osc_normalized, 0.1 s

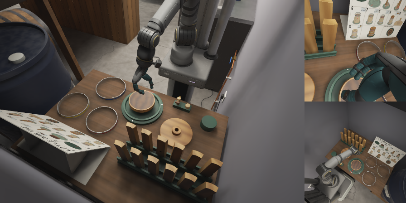R 457 -37 1037, -13 43 -89, 58 -70 -42, 31, tips 13 18 104, 20 62 105, 5 62 105. Base. Camera 892 181 1557, -57 -25 -78, -42 91 2

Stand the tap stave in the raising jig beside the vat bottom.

[0.142, 0.121, -0.008, -0.021, -0.067, 0.177, 0.22, 0.000, 0.000, 0.000, 0.000, 0.000, 0.000, 0.000, 0.000, 0.000, 0.000, 0.000, 0.000]
